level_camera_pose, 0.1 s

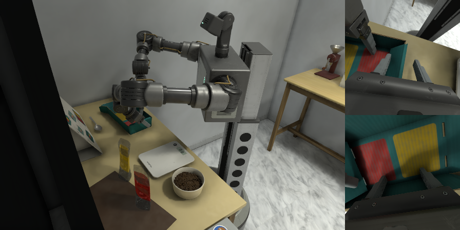R -200 792 1236, -18 97 -14, -60 0 80, 89. L -133 762 1114, 49 78 39, 62 1 -79, 61. Base. Camera 808, 1 54 84, 100 -3 0
R450698559482597486440500580089 L467691528549578539562501421061 B500500500

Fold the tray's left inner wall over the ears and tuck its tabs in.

R450701559482597486439500580090 L467691528549578539562500422060
